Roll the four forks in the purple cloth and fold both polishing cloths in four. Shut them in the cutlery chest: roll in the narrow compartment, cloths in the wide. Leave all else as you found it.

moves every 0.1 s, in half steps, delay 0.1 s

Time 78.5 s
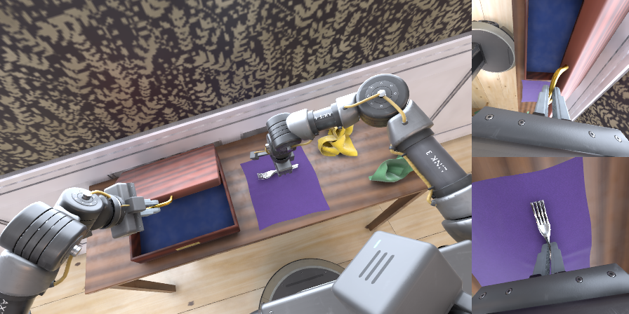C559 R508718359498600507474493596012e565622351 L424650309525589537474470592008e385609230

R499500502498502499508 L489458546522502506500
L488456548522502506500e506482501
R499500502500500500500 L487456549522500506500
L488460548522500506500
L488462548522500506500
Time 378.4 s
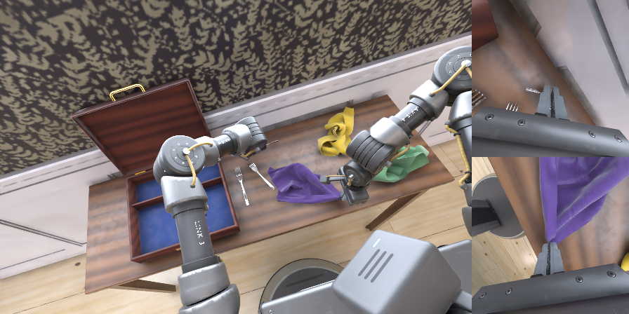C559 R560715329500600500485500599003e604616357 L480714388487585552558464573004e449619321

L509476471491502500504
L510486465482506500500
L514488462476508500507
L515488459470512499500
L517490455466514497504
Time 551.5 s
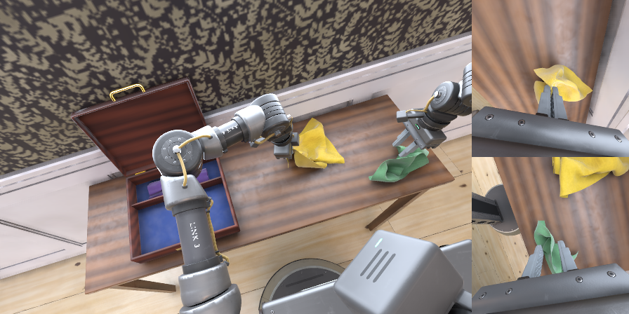C559 R598690356476597494482502598030e664609329 L516694365524596517512480597002e449615320

R428512501500496500500 L456482477493484501500
R424512501 L456480477493484501500e464480483
R424512501502498501500 L452480475493484501500e463478480
R426510502502498501500 L454480476493484501500
R429510499 L457482475493484501500
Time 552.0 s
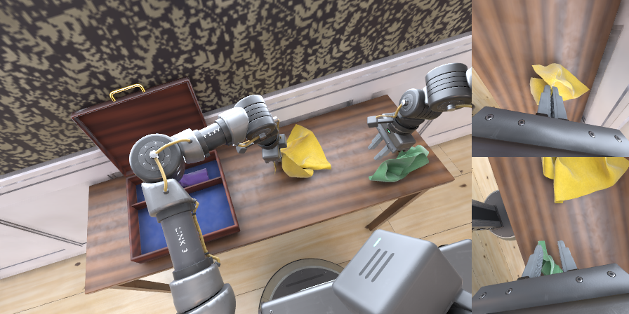C559 R579693356477597494480501598030e649607340 L505689359521597515498485599002e439611315

R437510501502498501500e443492530 L461482479495486502500
R446508501 L468486483495488502500
R458506500500498500500 L476488486496490500500
R475504501 L485492490
hold
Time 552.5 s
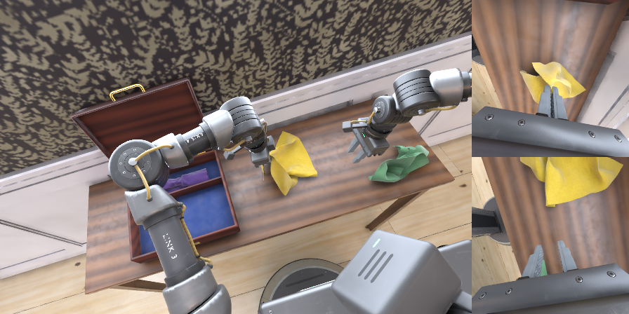C559 R565695356477597494479501598030e638606346 L497685355519597513487489599002e433609312

R500500500 L500500500499500502500
L502500501
hold
hold
hold
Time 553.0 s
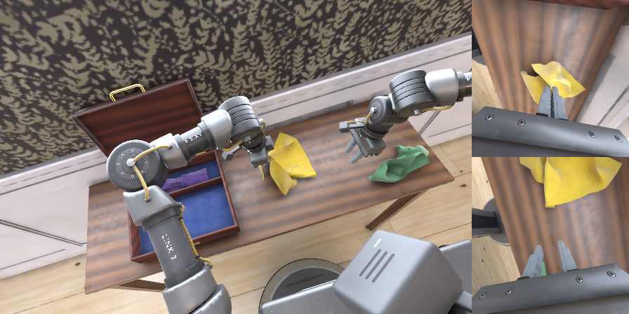C559 R565695356477597494479501598030e638606346 L496685355518598512487490599002e434609312

hold
hold
R495498506502500501500 L503508490500496500500
R489498515504500502500 L506516478502490501500
R483496521504500502500 L508524470502486501500
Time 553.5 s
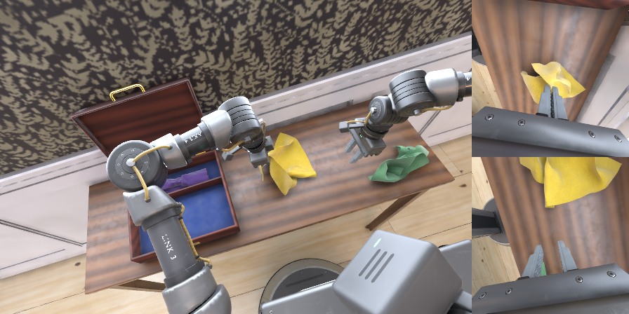C559 R564695357477597495479500598030e637606347 L497686353518598513486490598002e433610312

R482496523504500502500 L509526467502484501500
R482496524506500501500 L510528465502482501500
R479496525506500501500 L513530464502482501500
R478496527506500501500 L513530464502482501500
R478498527505502503500 L511532463500482500500
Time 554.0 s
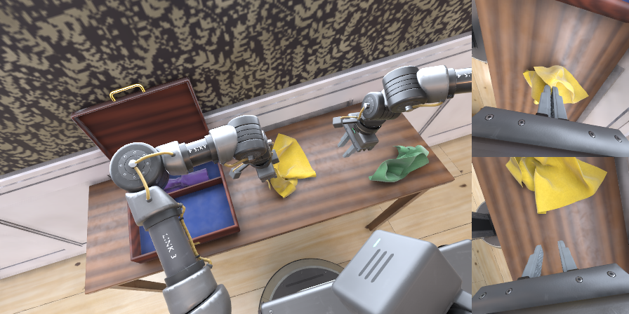C559 R560694363476597499479496598030e633606348 L499693345515597517472487595002e434614313

R475500528506502501500 L510534465500482500500
R474500527506500501500 L512536466500482500500e519512511
R471500528506500501500 L513538464500480500500e523502511
R468502529506502501500 L513538464500480500500e530496512
R467504531507502499500 L512538466498480499500e530502512
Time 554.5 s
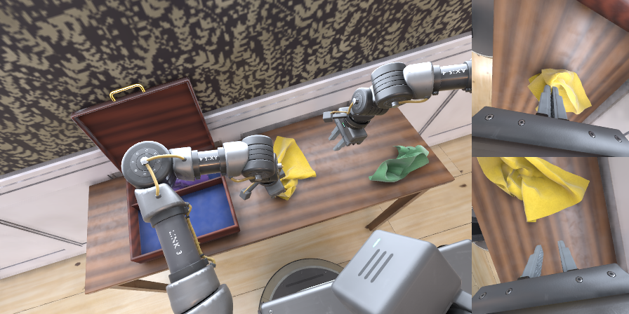C559 R553694370475597503479491597030e626607351 L503702336512597520456487589002e438616316

R465504532507500499500 L511538468498480499500e529512514
R463504531507500499500 L512538470498482499500e528526516
R461502530508502497500 L512534470499484497500e524526514
R458504528510502498500 L512530475499486497500e519522511
R453506529510502498500 L509526477499488497500e518520509
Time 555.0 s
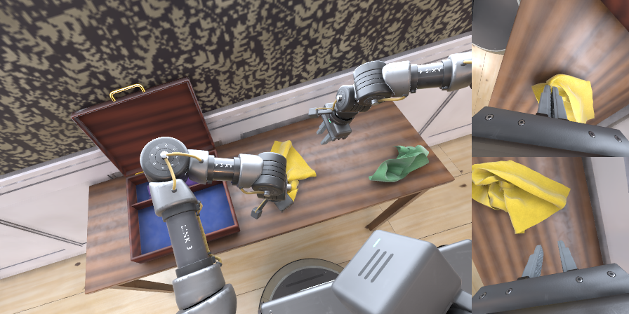C559 R544695378476597510480486597030e614607354 L506711329509597521443488581002e445620320

R454506527508500497500 L509524482499490497500e516520508
R459504525508500497500 L507518486499492497500e513518506
R475502515 L504510491
R491502505 L502504496500498500500
hold
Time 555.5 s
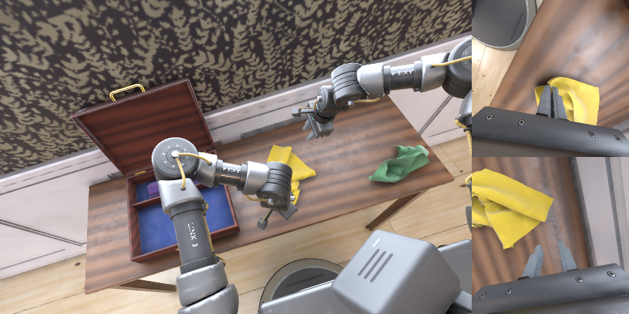C559 R535696383478596515480480596030e605607355 L507716325510597521437490577002e447624321

hold
hold
R486506502500494496500
R471514504500486491500
R458522504499478488500
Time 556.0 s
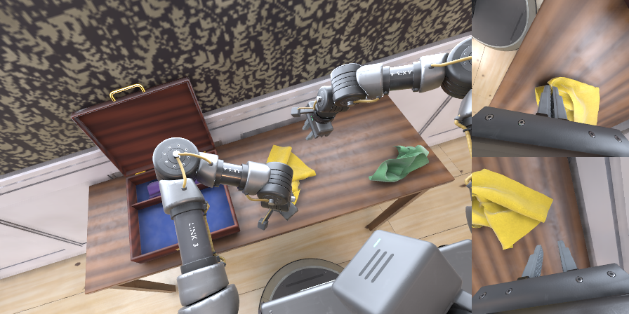C559 R533697383479597515477481595030e601608355 L508716325509597521437489577002e447624321

R453524506500474487500e421504498 L498500499
R450526507500472487500
R448526506498470486500
R448530506496470485500
R450530507495472487497
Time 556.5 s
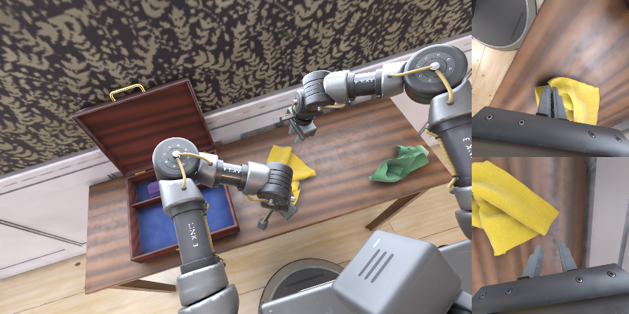C559 R521704385488599509453486587030e579611353 L507716325509597521437489577002e447624321

R454532507497474488500
R459532507494476488500
R462534506494480488500e417548478
R464536505492482489500e416564475
R471538504492484489500e419566470
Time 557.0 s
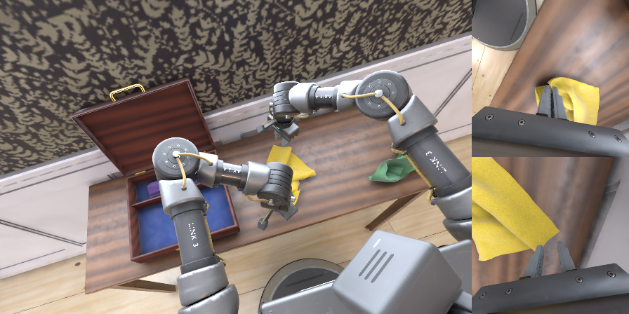C559 R510712387497600502435496576027e558622348 L507716325509597521437489577002e447624321

R479536503493488492500e430560466
R488530501496494494500
R496524500497498496500
R500520500
R500516500498500499500
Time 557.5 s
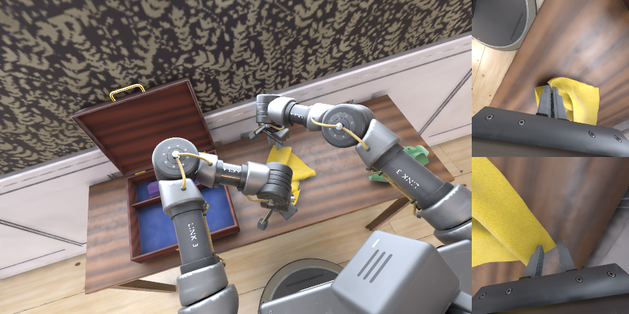C559 R507720387503600497430504571027e547633343 L507716325509597521437489577002e447624321

hold
hold
R499502502
hold
hold
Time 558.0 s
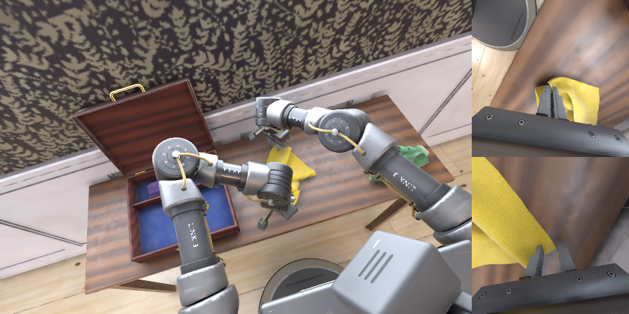C559 R507721387503600496430505571027e546634342 L507716325509597521437489577002e447624321

R500502500
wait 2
R501502498500500500496
R503502499500500500491
R504502497
R504502497500500500495
R504502497
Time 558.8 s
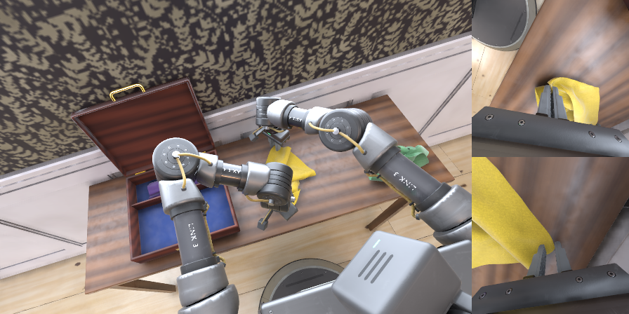C559 R507721387503600496430505571015e547634343 L507716325509597521437489577002e447624321

R504502497500500500496
R504502495
R504502497500500500497
R504502495
hold
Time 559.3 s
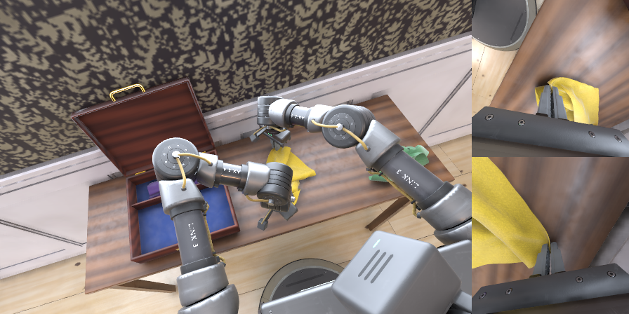C559 R508721386503600497430505571005e548632344 L507716325509597521437489577002e447624321

R504502497
R504502495
R504502497500500500495
hold
hold
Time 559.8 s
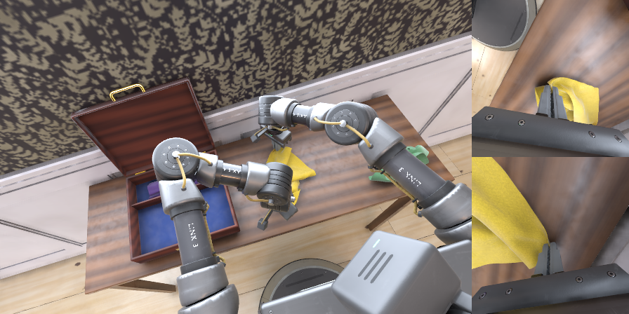C559 R508721385503600497430505571002e550632345 L507716325509597521437489577002e447624321

R504494495502500501500
R508484493504500502500
R511474492507500503500e548474525
R511470492508500506500
R511472492506500505500
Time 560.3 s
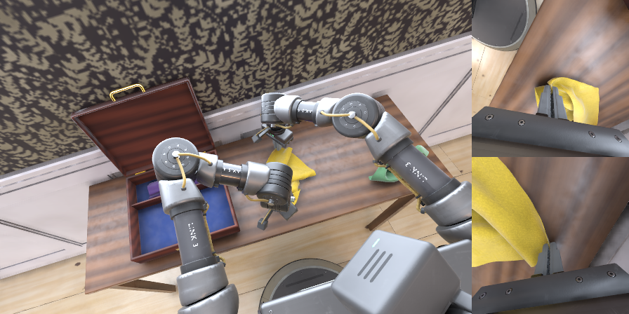C559 R510718384501600500430501571002e558627349 L507716325509597521437489577002e447624321

R508476493505500503500 L500500500
R504486495
hold
hold
hold
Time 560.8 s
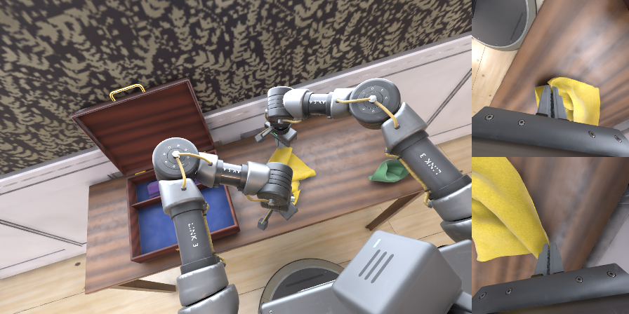C559 R511714383500600503430497571002e562624350 L507716325509597521437489577002e447624321

R512482497503504504500 L495484506502504496500
R525464494505510507500 L488466512503508493500
R536446495508514511500 L481450516505512489500
R541442493507514512500 L481446517505512489500
R543436494507514512500 L479442521506514487500
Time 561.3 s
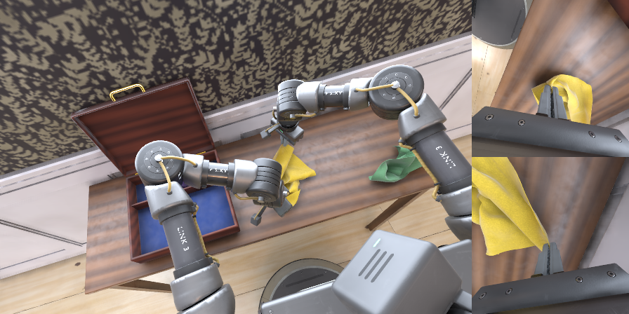C559 R517705382494599509436489576002e576617354 L504707328517596523442490581002e436620316

R542436491506516512500 L478440523506514487500
R540434490506516512500 L478440523506514487500
R539434488503516512500 L480440524508514488500
R536434484503516512500 L482444524508514488500
R534434481500516513500 L482444529510512489500
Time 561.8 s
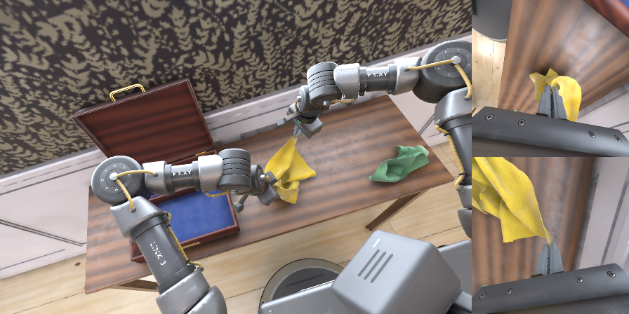C559 R527688379485598515449479584002e596607355 L499693334529592526452491587002e420615306

R533432478500516513500e567462485 L483442532512512488500e455484459
R532428475499516515500e569460482 L482440533512512488500
R534424472499516515500 L482438533514512489500
R533424469497516516500 L481438535515512492500
R531428468498514514500 L481442535515512492500
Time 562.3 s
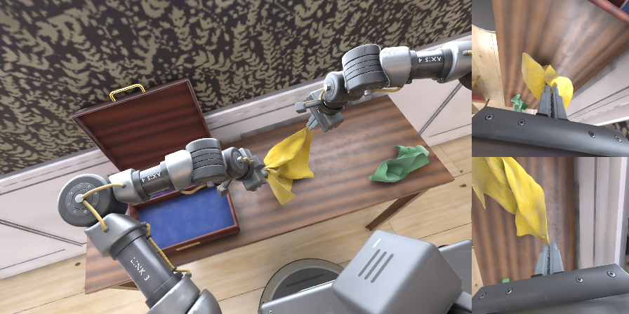C559 R536670373474595518464474590002e614599350 L494678342540586532460485590002e410612296

R530430470498514514500 L483444536515510492500
R526434473496512513500 L484448532515510492500
R524440474496512513500 L487452527514508493500
R520450476497510512500 L488460525513506495500
R518460482498508508500 L490470520511506496500
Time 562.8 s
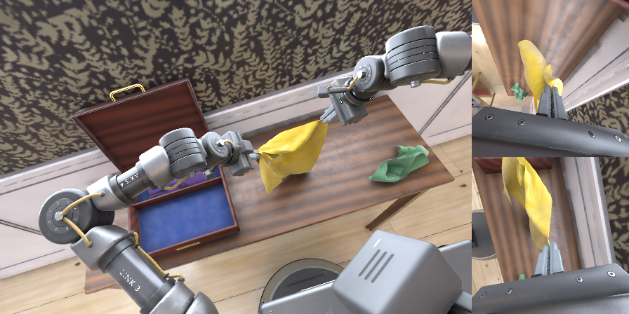C559 R542654366465592519478472593002e627594345 L490665350548579539466476591002e405612290

R509476491 L494482513
R502492496499502502500
hold
hold
hold
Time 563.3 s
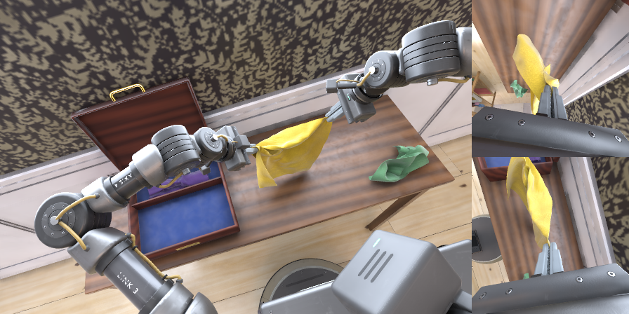C559 R543652365464591519480473594002e629593344 L489663352550577540467474591002e404612289

hold
hold
hold
hold
hold
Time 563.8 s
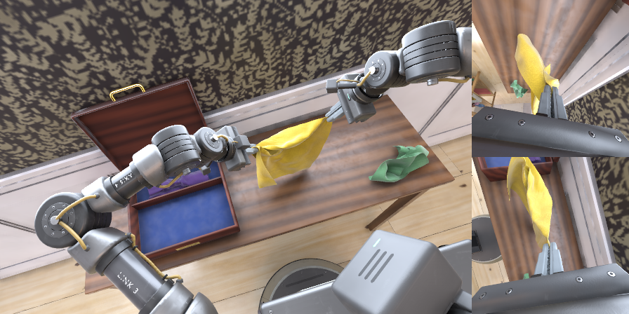C559 R543652365464591519480473594002e629593344 L489663351550577540467474591002e404612289

hold
hold
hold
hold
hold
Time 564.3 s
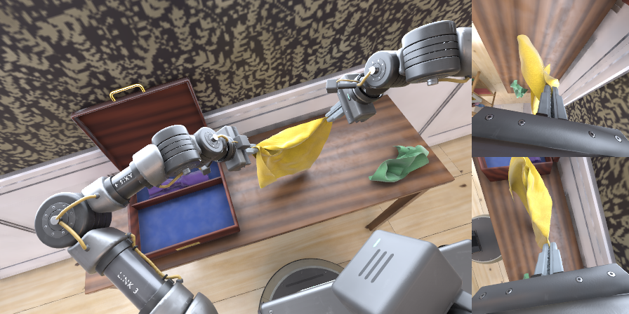C559 R543652365464591519480473594002e629593344 L489663351550577540467474591002e404612289

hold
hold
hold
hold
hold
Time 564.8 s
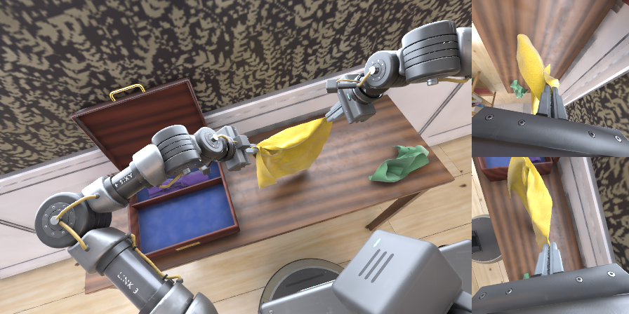C559 R543652365464591519480473594002e629593344 L489663351550577540467474591002e404612289

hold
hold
R495500524503500499500 L495500520501500503500
R489500550505502498500e478496505 L490502544502498505500
R483502572508502497500e468496507 L484504566503496508500
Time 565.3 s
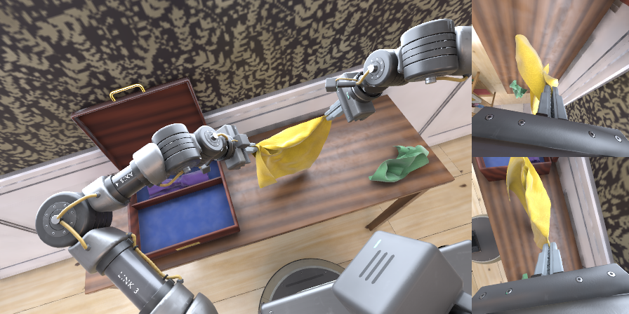C559 R542651369464591520480471594002e627593344 L488663355548578541467473591002e405611290

R479502581510502498500e464500510 L482506574505496509500e527492526
R480502579512504497500e461502512 L482504571505496509500e529490527
R482502574512504497500e461502512 L484504566505498509500e529492527
R485504559511502496500 L486506553503498508500
R489508541506502496500 L491512538503498508500
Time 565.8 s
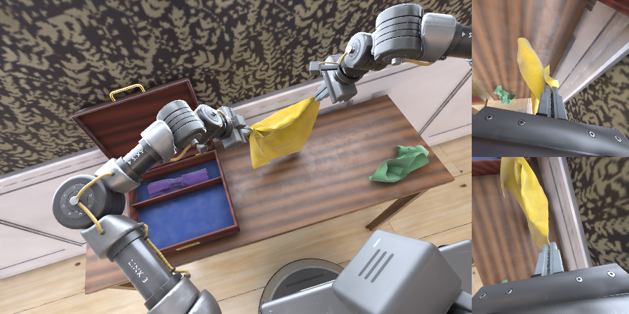C559 R538652387467590528481464592002e618593347 L484664372542580543468468589002e412610297

R496518518504502495500 L497524516501498507500
R502530501504502495500 L502538501499498506500
R507546490 L505550489500498504500
R510554485502500496500 L507558486500498504500
R512558479499500497500 L508560479498500504500
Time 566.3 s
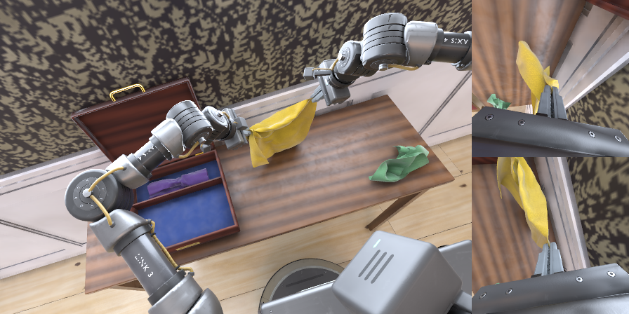C559 R538661388470590531481462591002e617597349 L484675373537582544468467589002e414614300

R511556472 L509552476497500505500
R516554461496500498500 L511548468497500505500e504512506
R519554451495500497500e521518503 L516546461495500506500
R521554443494500499500 L516546457493500505500
R521556437492498498500 L515546454493500505500
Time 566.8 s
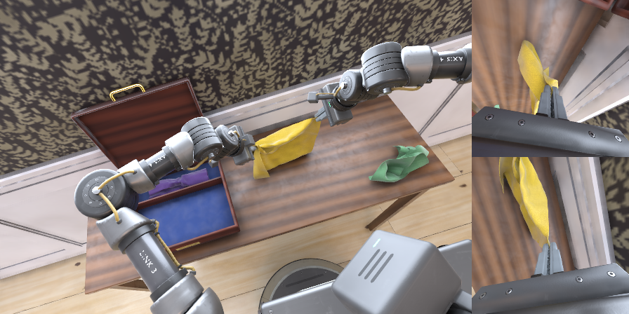C559 R542675378472592529480465592002e621603351 L488687365533585541469468590002e415618302

R522556435492498498500 L516544452494500504500
R524554436492500498500 L518542453494500504500
R523552438492500498500 L517540455493500505500
R523552438492498498500 L516540457493500505500
R521552441492498498500e505522504 L516540461494500504500
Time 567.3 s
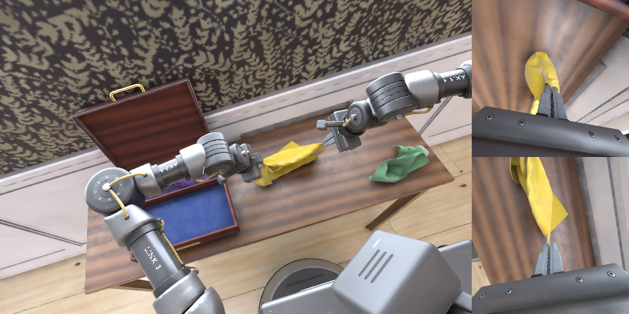C559 R548689363473594522479472593002e626610352 L492698353529588537470472591002e417622305

R520552445492500498500 L515540465494500504500
R519550447493500497500 L514538467494502504500
R519550447492500498500 L514538467494502504500
R520548450492498498500 L514536467494500504500e517512515
R520548450490498497500 L514534467494500504500e522506515
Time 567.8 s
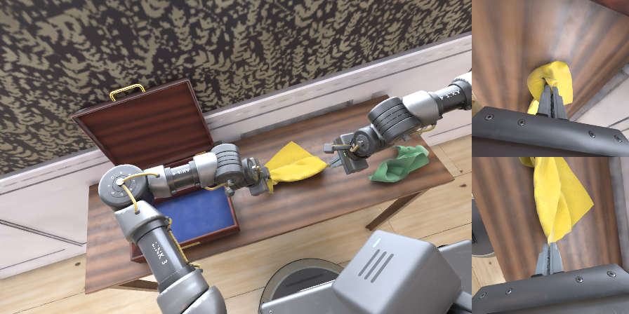C559 R553701349474595516478478595002e626617354 L495708345527591532471476593002e420627308

R519544451492498498500 L515530469494500504500e522506515
R518540453493498497500 L512528470494500504500e520512514
R518536458495494497500 L513520473494500504500
R517536459497486496500 L513520473494502504500
R515534463499482497500 L513516477494502504500
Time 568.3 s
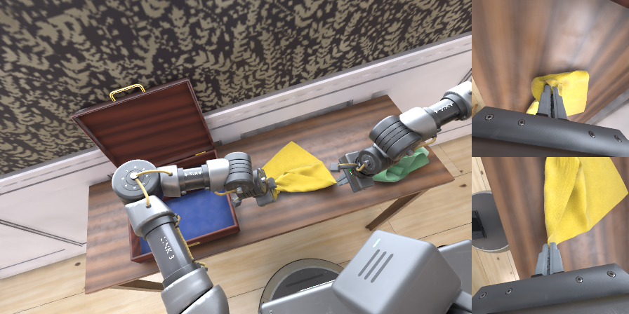C559 R557712338476597510472483595002e626625355 L499714337524593527472480594002e425629312

R512526470500480496500 L511512481494500504500
R509516482 L508506488
R503506493500494500500
hold
R500498500500500500500
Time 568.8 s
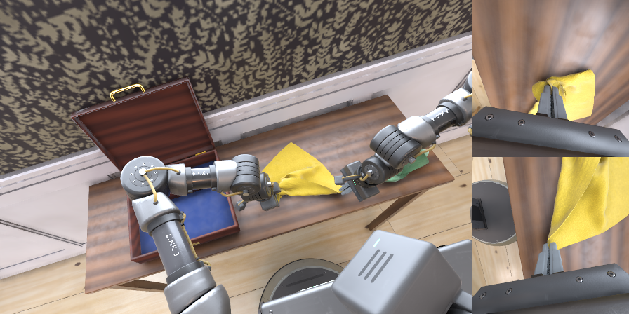C559 R559715334476597508464484592002e626628356 L501716335522594524472482594002e428629314

R500498500
hold
hold
L500500500500500500510
L500500500500500500509
hold
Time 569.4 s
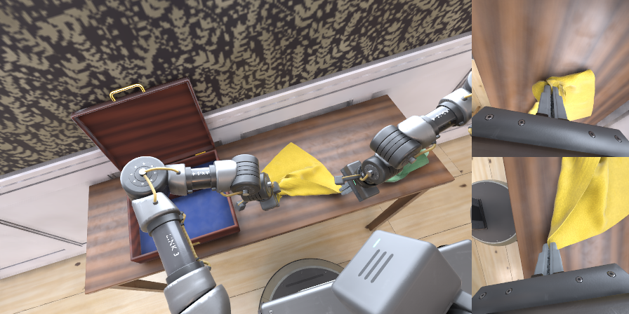C559 R559715334477597508464484592002e626628356 L501716335522594524472482594005e428629314

hold
L500500500500500500510
hold
hold
hold
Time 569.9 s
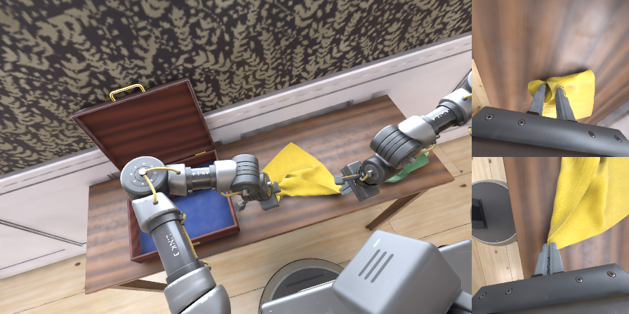C559 R559715334477597508464484592002e626628356 L501716335522594524472482594021e428629314

L496492498500500500503
L491478496
L487462496
L487452496
L488454501499502502500
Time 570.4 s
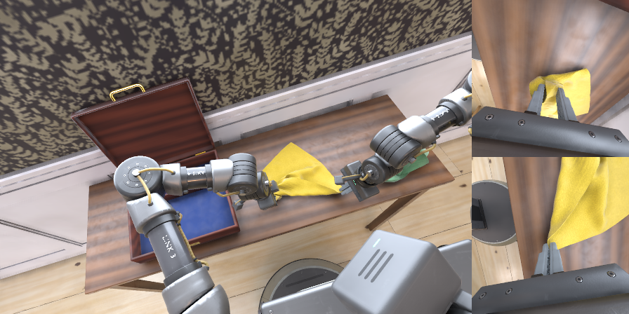C559 R559715334477597508464484592002e626628356 L499709334523594525472482594024e426624311

L495464506498506504500
L503472517500512504503
L509476528503518508503
L508480539504524511500
L510482545503528512500
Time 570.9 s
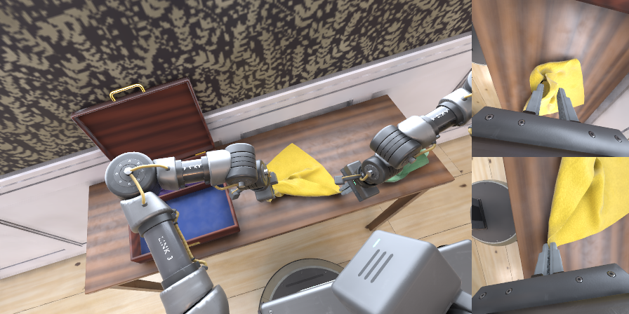C559 R559715334477597508464484592002e626628356 L499702340520595523485480597027e428618312

L510482549503530512500
L511482552503532512500e536478513
L511486552501532512500e539474512
L510486549501530512500e540480513
L508488544502526510500e532488511
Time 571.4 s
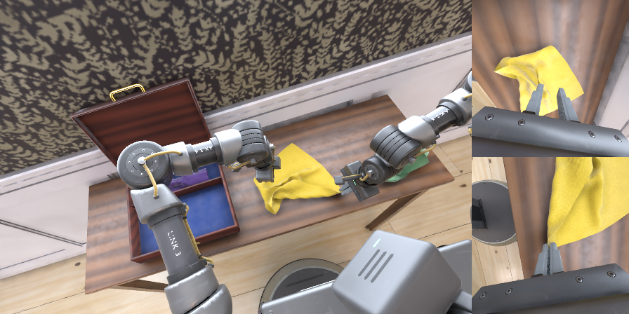C559 R559715334477597508464484592002e626628356 L501698352516597519514479597027e437613315

L506490534503522508500
L504492524502514505500
hold
hold
hold
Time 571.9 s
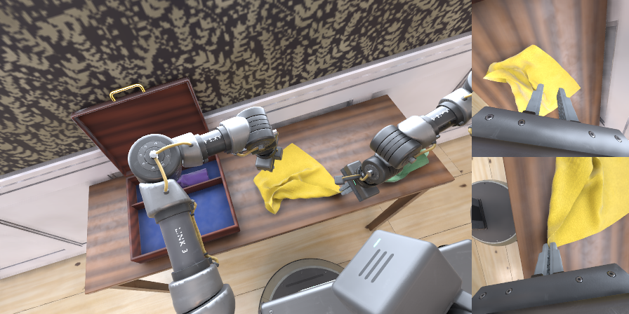C559 R559715334477597508464484592002e626628356 L502696357514597518525479595027e441612316

R501500494499490497500 L510506507499498502500
R502500487498480495500 L521512517497496501500
R503502484497472492500 L531518524493494501500
R504502482496468489500 L534520527493494501500
R503502479494464488500e478490505 L537522529493494501500
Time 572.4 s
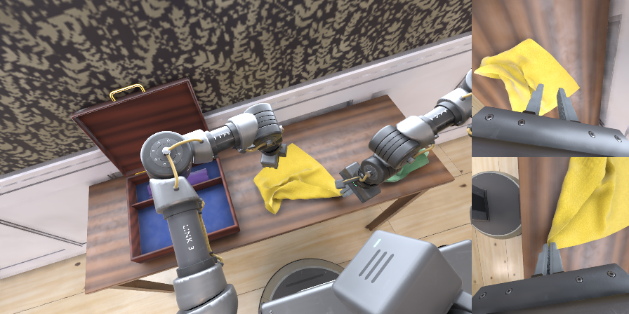C559 R560715331481598503448487584002e624628356 L507699362513598515522483596027e449614320

R502500477494462490500e479488503 L537522529493492501500
R505500476493462492500 L539522530493492501500
R505500476493462492500 L540524528493492501500
R503500479494464495500 L537520529495492502500
R502500481494468495500 L532518526495492502500
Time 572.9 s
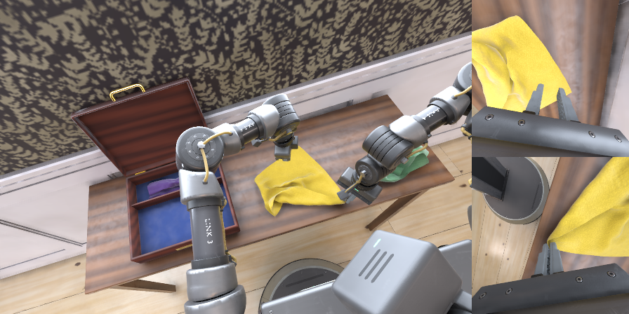C559 R561716326489599492423496564002e619626357 L517705369511599509516489598027e465619324

R503500484494472495500 L527516522495494502500
R502500487495478497500 L523512518
R502500492496488498500 L513506511499498502500
hold
hold
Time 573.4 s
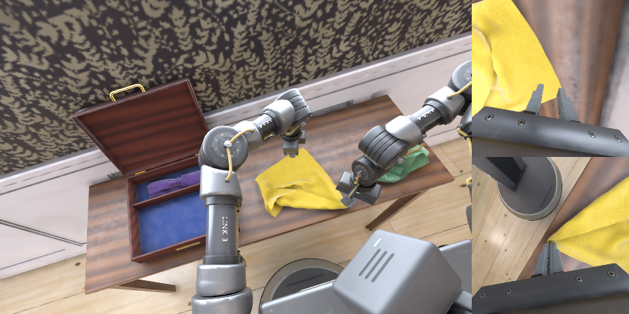C559 R561716323492599487414500551002e617626358 L522708373509599506513492599027e474622325

L498500499
hold
L505502503499494497500
R500500500 L515508510497484496500
L524512516495476496500
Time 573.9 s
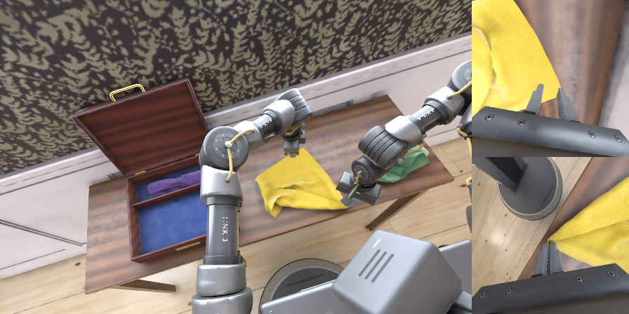C559 R561716323493599487414500551002e617626358 L522708373510599506508493599027e475623325

L531516519495470493500
L530516521495468493500
L529518518494470495500
L524520518493472497500
L521522517492476498500
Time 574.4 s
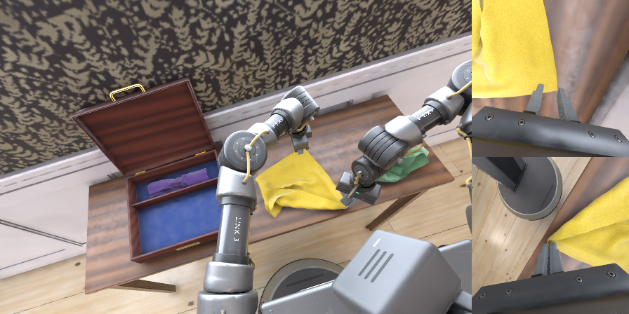C559 R561716323493599487414500551002e617626358 L529713378514599503482499598027e487630326

L517524515492482498500e556518494
L513524511495488497500e537510491
L506522505496492498500e517504497
L501522503e505506498
L500522500e500506500
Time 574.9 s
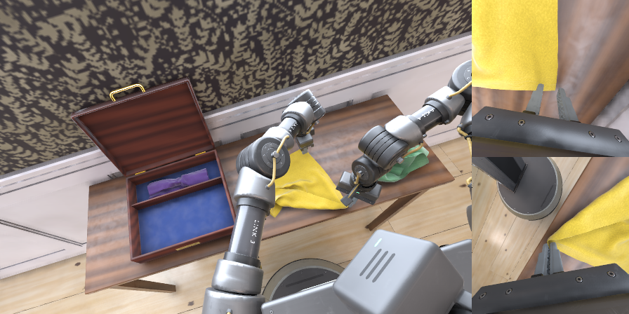C559 R561716323493599487414500551002e617626358 L532719381515599500472504596027e496634324

L500518500500500500500e496498498
L500512500e496498503
Le497498501
hold
hold
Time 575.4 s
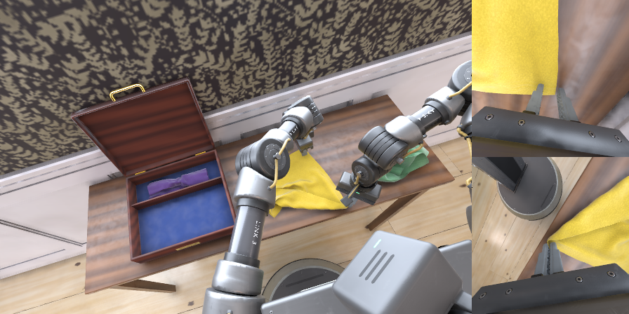C559 R561716323493599487414500551002e617626358 L532721381515599500472504596027e495633324

hold
L501502498500500500496
L502502496500500500491
L500502496
L501502494500500500487
L500504496
L502504496500500500495
